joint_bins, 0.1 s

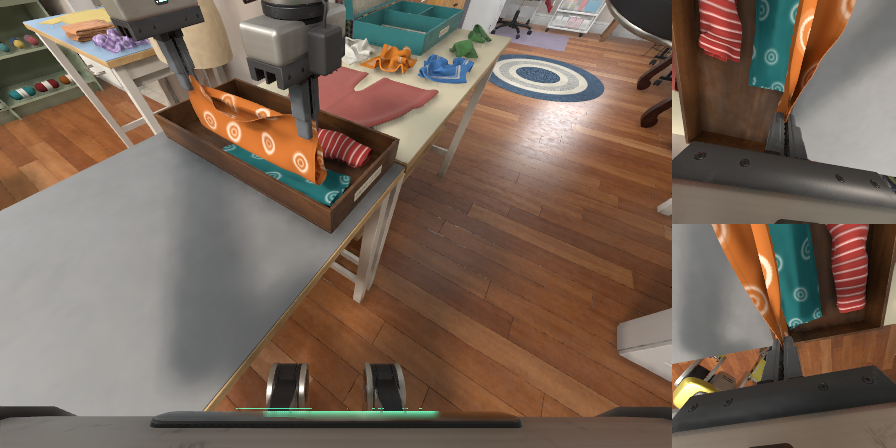R joints 110 6 -90 80 -71 95 19, 421 39 169, 0 0 -100, 83 -56 0, 3. L joints 112 30 -106 56 -72 97 -100, 568 258 169, 0 0 -100, -83 56 0, 3. Torso joints 286. Base. Head 0 53. Camera 115 0 351, 61 0 -80, 0 -100 0

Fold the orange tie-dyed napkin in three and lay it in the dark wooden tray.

128 128 128 128 128 128 128 13 128 128 128 128 128 128 128 12 128 128 128 128 128 128
